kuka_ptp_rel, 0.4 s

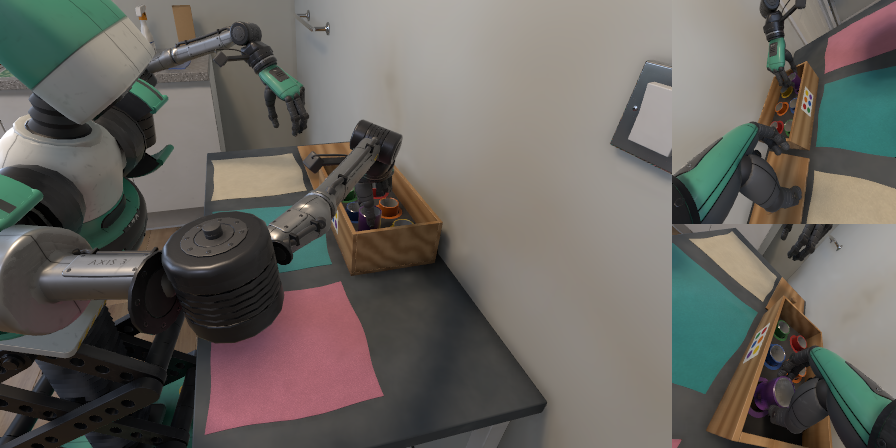R joints 113 16 -91 79 108 -56 -34, 568 109 885, 15 0 -99, -1 100 0, 39, tips 15 19 124, 24 72 125, 6 73 125, -10 43 56, -22 42 51. L joints 100 113 -61 126 116 -71 -26, 393 381 965, 7 8 -99, -77 63 0, 54, tips 15 -12 124, 24 -81 125, 6 -81 125, -10 -41 66, -21 -40 59. Torso joints 130. Base. Camera 461 -553 1312, 5 82 -56, 100 -5 2

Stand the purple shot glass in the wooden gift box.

R: PTP_REL {A1 -0.32, A2 0.19, A3 -0.16, A4 0.39, A5 -0.32, A6 0.35, A7 0.13}
R: GRIP(24.4)
L: GRIP(54.5)
